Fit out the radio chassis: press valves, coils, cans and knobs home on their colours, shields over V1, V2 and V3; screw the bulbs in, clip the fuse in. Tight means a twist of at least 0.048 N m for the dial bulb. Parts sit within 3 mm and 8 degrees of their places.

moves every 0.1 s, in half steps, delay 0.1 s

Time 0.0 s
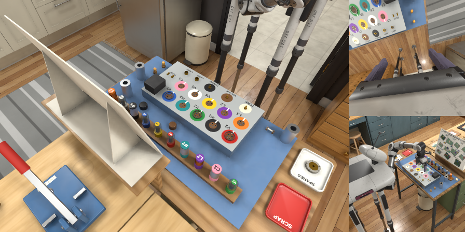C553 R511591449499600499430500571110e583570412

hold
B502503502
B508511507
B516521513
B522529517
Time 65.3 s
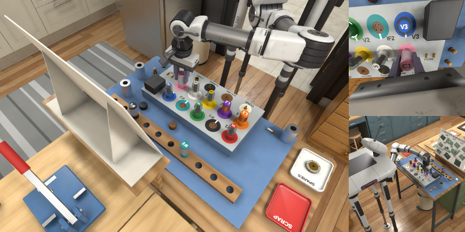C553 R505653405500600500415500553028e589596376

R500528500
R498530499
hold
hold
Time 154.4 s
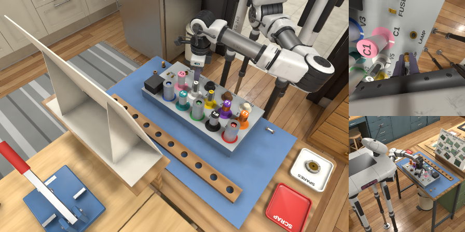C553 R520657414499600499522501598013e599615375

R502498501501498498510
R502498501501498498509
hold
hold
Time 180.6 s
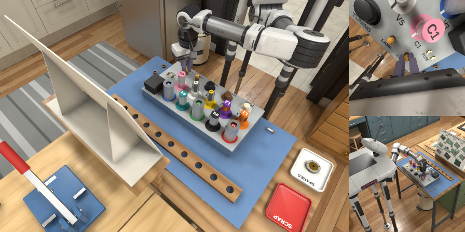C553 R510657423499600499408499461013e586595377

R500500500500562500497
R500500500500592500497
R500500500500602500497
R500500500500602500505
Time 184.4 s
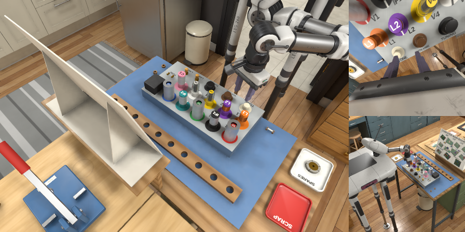C553 R563649379499600500443500582044e650608400

R581508431500476500500
R577526436500478500500
R569548444498480499500
R548568458498486499500
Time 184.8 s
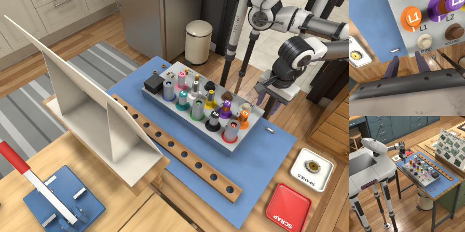C553 R580652366499600500430499571044e658613408

R528576474500492500500
R514564488500496500500
R504542498
R499520502
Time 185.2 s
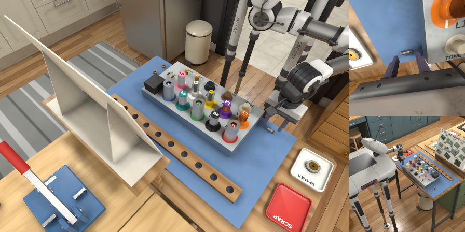C553 R586666361499600500426499567044e660620410

hold
hold
hold
R500512497498504499500
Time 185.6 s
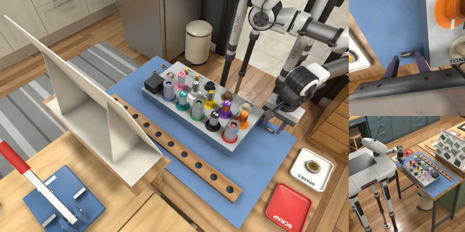C553 R585668361499600499426500567044e660620410

R500524497500508497460
R500520497501508498460
R498506499500504500460
R500500500500500500465
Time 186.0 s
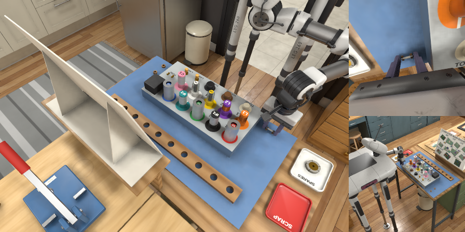C553 R585671361500600499429500570031e659621410

hold
R500500500500500500500
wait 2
R499480502
R495458504
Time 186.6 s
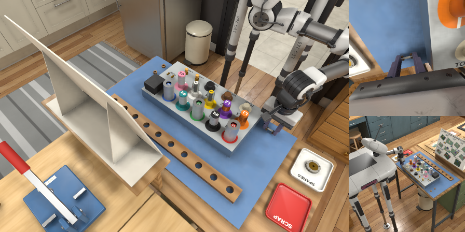C553 R585671361500600499429500570031e659621410

R483432512
R466416521
R449412534
R437420542500498500500
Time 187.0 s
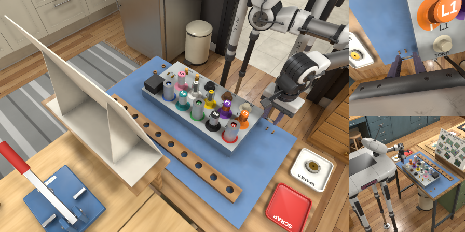C553 R579654365500600499429501570031e656611406

R430426547e464422475
R426434549e457412477
R418452553500498500500
R410474557
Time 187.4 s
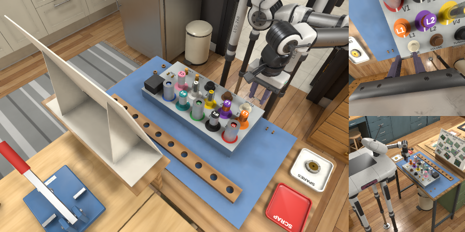C553 R563640375500600499428501569031e647596400

R406490559502498501500
R407496562502498501500
R407500562e418482452
R407500562500498500500e410484453
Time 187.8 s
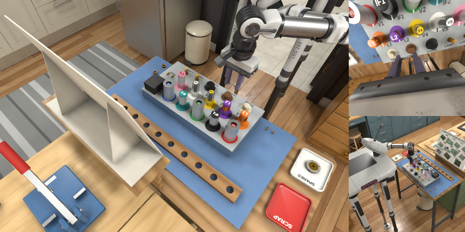C553 R543639388500600499427501569031e631591390

R405500560
R405500560
R407500562500498500500
R407502562e392486477
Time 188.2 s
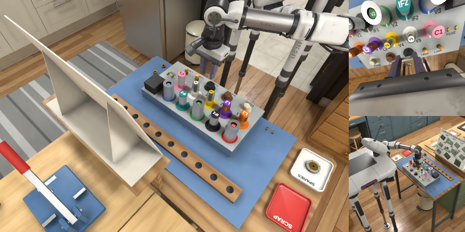C553 R523639401501600499426501568031e609586383

R407500562499498502500e387492483
R407502562e384512483
R409514558e384526486
R418532553502498501500e397526493
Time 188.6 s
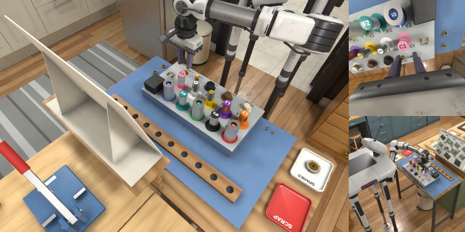C553 R505639412500600499426501567031e591585380

R439554539
R463570525
R484564511
R495544504
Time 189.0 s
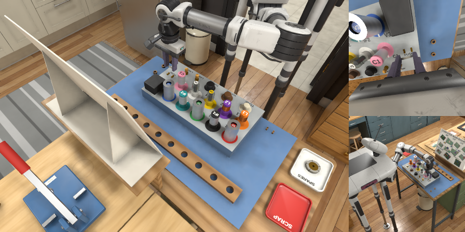C553 R494651420500600499425501566031e573591379

R500522500
hold
hold
hold
R500506497
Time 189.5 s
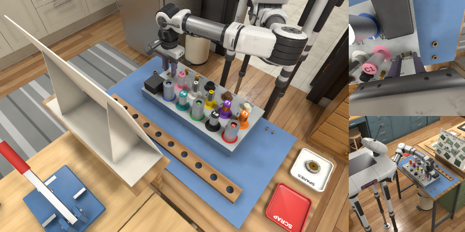C553 R493655420500600499425500566031e572594378

R500512497
R500516497
R500516500
R500520500
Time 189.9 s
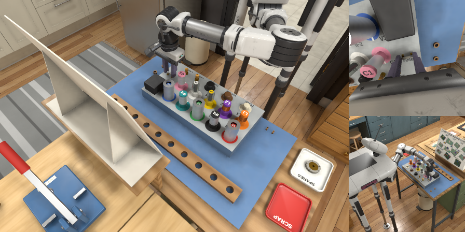C553 R493658419500600499425500566031e572595378

R500524500
R500524500
hold
hold
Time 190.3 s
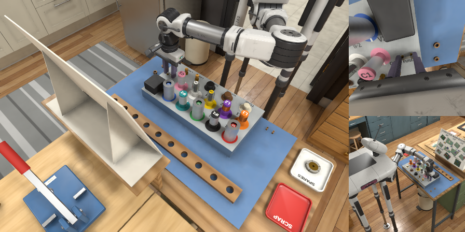C553 R493659419499600500426499567031e572596378

R501510498
R501502498498496499512
R501500498
hold
R500500500
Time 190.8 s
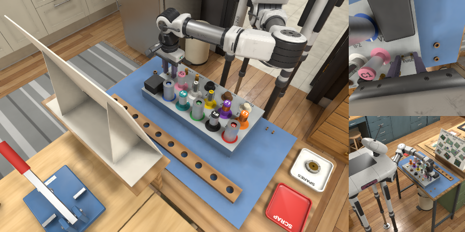C553 R493659419499600500425500567041e572596378

hold
hold
hold
R511482509
R525462520
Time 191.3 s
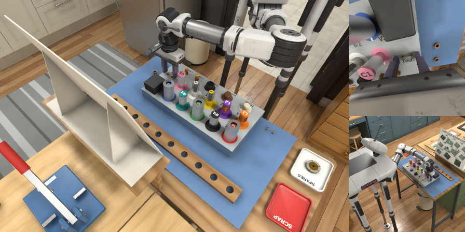C553 R494658419499600499425500566043e573595378

R540440533
R551428545501500498540
R561424552501500498540
R564426555500500500540
